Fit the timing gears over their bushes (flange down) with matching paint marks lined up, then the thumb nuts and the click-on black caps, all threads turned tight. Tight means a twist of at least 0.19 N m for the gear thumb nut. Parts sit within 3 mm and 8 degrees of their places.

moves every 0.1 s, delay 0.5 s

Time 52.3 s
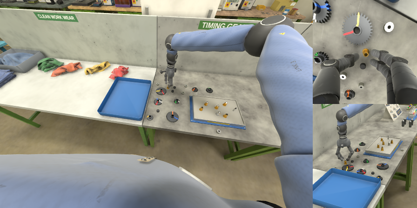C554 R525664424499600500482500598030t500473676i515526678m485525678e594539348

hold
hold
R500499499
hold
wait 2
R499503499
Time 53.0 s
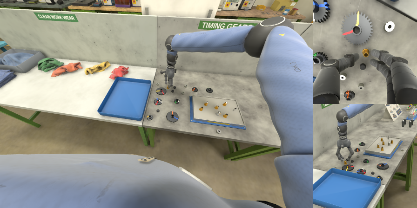C554 R525665424499600500482499598030t500473676i515526678m485525678e594540348

R499508499t500503500i500497500m500496500
R500511499t500504500i500496500m500495500
R500510500t500504500m500495500
R499507500t500504500i500496500m500495500
R498505499t500504500i500496500m500495500
R499502499t500504500i500496500m500495500
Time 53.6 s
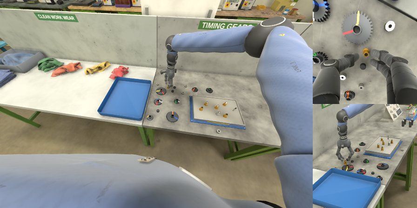C554 R525665424499600500482499598030t500473676i515526678m485525678e595540348

Rt500504500i500496500m500495500
Rt500504500i500496500m500495500
Rt500504500i500496500m500495500
Rt500504500i500496500m500495500
Rt500499500i500501500m500494500
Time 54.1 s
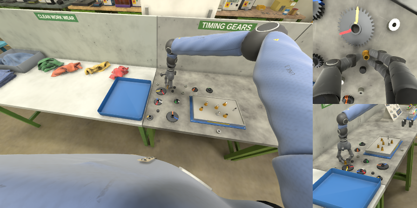C554 R525671424499600500482500598018t500479676i515520678m485518678e594544348

Rt500502499i500499499m500498499
R499498499t500506498i500496499m500497498
R499496499t500508497i500494498
R503488497
R509481494i500493498m500497499
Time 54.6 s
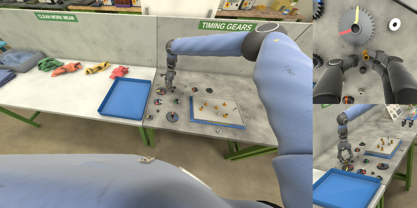C554 R525671424499600500482499598008t500484677i515516678m485512678e594544348

R524479485e526483490
R539481477m500496499
R548486471500500500500t500506498
R552490469t500507497i500492497m500495498e554492474
R553492468500500500500t500508497i500491497e551491472
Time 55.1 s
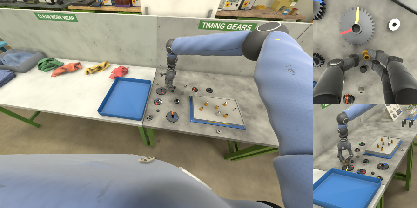C554 R526669423500600500482499598005t500486676i515516678m485510678e596543348

R553491469e549492470
R552491469e547493468
R552491469500500500500e545494466
R552492469e543494464
R552491469500500500500e542493461
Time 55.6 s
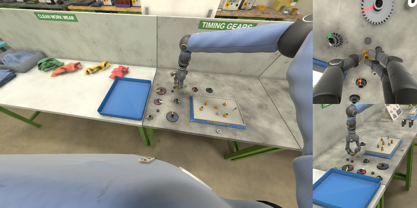C554 R547660411500600502482498598004t500486676i515516678m485509678e619534337

R552491469e541495459
R552492469e538495458
R552491469500500500500e536495456
R552491469e534496454
R552491470500500500500e532498453
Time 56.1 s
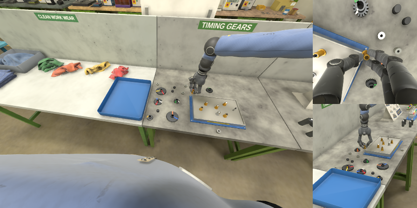C554 R577656395499600503482497598004t500486676i515515678m485508677e646529318

R552491469e530500452
R552491469e527499452
R551492470500500500500e524500452
R548494471e521501454
R542498474500500499500i500490496
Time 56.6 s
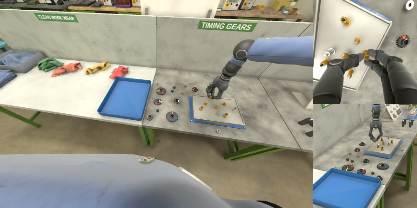C554 R606652378499600504482495598004t500486676i515516678m485508677e667525293

R529503483
R516509490
R506507496
R501503499
hold
